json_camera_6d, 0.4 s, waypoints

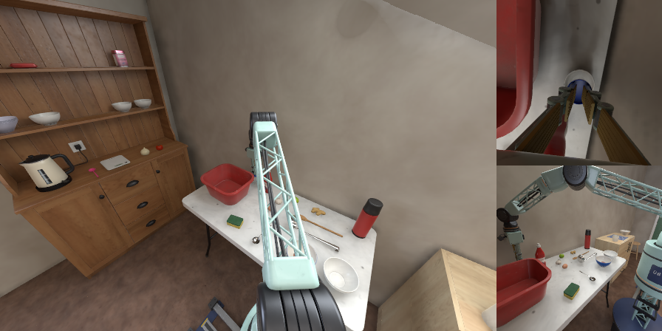R 62 56 1405, 4 83 55, 61 -46 65, 22. Base. Camera 1633, 0 -85 -53
{"arm": {"position": [0.062, 0.056, 1.405], "rotation": [-0.792, -0.309, 0.527, 0.609, -0.458, 0.647], "gripper": 0.022}, "base": [0.000, 0.000, 0.000]}

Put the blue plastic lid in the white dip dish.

{"arm": {"position": [0.062, 0.082, 1.424], "rotation": [-0.793, -0.321, 0.518, 0.608, -0.476, 0.636], "gripper": 0.022}, "base": [0.000, 0.000, 0.000]}
